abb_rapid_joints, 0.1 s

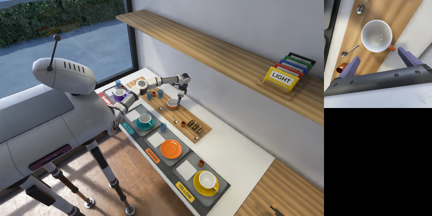R joints -24 98 105 48 77 93 26, 900 34 130, -11 11 -99, 75 66 -1, 110. Torso joints 635. Base. Camera 87 -672 1123, 46 52 -72, 76 -65 1
MoveAbsJ [-24.0,98.2,105.3,48.4,77.2,92.8,26.1], vmax, fine, tool0;
g_MoveTo 109.8;
Set_torso [634.7];
Set_base [0.0,0.0,0.0];

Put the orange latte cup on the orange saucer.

MoveAbsJ [-21.0,96.7,106.2,42.0,77.3,93.6,23.7], vmax, fine, tool0;
g_MoveTo 110.0;
